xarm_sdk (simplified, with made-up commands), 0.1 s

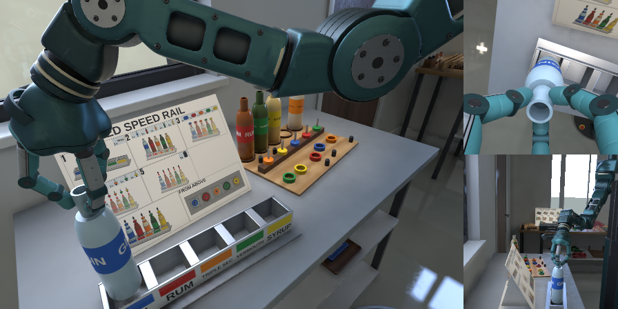R 614 338 277, 13 6 -99, -66 -74 -13, 19, tips 0 -18 151, 16 9 152, -15 9 152. Base. Camera 293 481 503, 42 -74 -52, -89 -46 -6
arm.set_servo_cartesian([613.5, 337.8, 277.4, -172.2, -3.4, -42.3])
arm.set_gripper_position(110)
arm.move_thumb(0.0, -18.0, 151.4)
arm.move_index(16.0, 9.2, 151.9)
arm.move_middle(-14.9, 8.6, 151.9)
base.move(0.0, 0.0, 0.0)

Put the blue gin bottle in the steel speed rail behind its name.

arm.set_servo_cartesian([614.0, 337.0, 254.2, -172.2, -3.5, -42.3])
arm.set_gripper_position(26)
arm.move_thumb(0.0, -5.7, 145.3)
arm.move_index(-1.2, -0.3, 141.7)
arm.move_middle(2.1, -0.8, 141.6)
base.move(-0.1, 0.0, 0.0)
